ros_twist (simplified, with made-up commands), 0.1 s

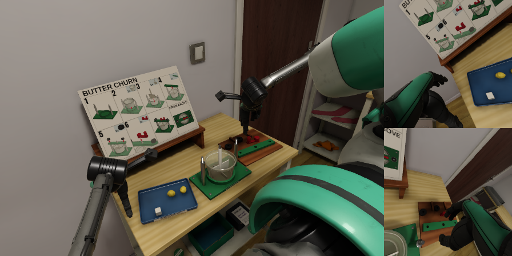R 479 -142 162, 0 -2 -100, 69 -72 1, 42, tips 15 18 124, 24 75 125, 6 75 126, -10 40 66, -21 39 60. L 491 357 125, 0 0 -100, -100 -1 0, 96, tips 15 12 123, 21 -106 124, 4 -106 125, -13 -107 122, -28 -104 102. Base. Camera 16 407 601, 71 -47 -52, -59 -80 -8

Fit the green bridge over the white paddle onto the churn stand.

right_twist: {linear: {x: 0.005, y: -0.101, z: -0.116}, angular: {x: 0.05, y: 0.04, z: 0.69}}
right_gripper: {position: 0.042}
right_thumb: {thumb_x: 0.000, thumb_y: 0.000, thumb_z: 0.000}
right_index: {index_x: 0.000, index_y: 0.000, index_z: 0.000}
right_middle: {middle_x: 0.000, middle_y: 0.000, middle_z: 0.000}
right_ring: {ring_x: 0.000, ring_y: 0.000, ring_z: 0.000}
right_little: {little_x: 0.000, little_y: 0.000, little_z: 0.000}
left_twist: {linear: {x: 0.000, y: 0.000, z: 0.000}, angular: {x: 0.00, y: 0.00, z: 0.00}}
left_gripper: {position: 0.096}
left_thumb: {thumb_x: 0.000, thumb_y: 0.000, thumb_z: 0.000}
left_index: {index_x: 0.000, index_y: 0.000, index_z: 0.000}
left_middle: {middle_x: 0.000, middle_y: 0.000, middle_z: 0.000}
left_ring: {ring_x: 0.000, ring_y: 0.000, ring_z: 0.000}
left_little: {little_x: 0.000, little_y: 0.000, little_z: 0.000}
cmd_vel: {linear: {x: 0.000, y: 0.000}, angular: {z: 0.00}}
